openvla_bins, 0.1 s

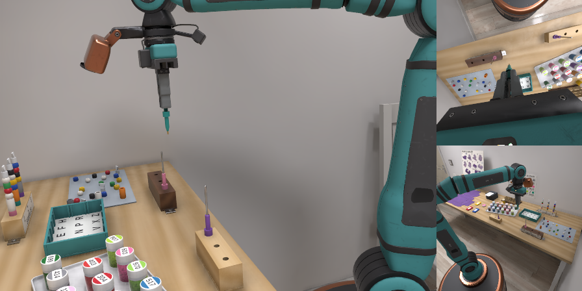R -116 -94 821, 6 97 24, 33 21 -92, 7. Base. Camera 379, -6 -97 -25

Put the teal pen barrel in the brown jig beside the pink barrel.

121 127 145 128 128 128 1 128 128 128
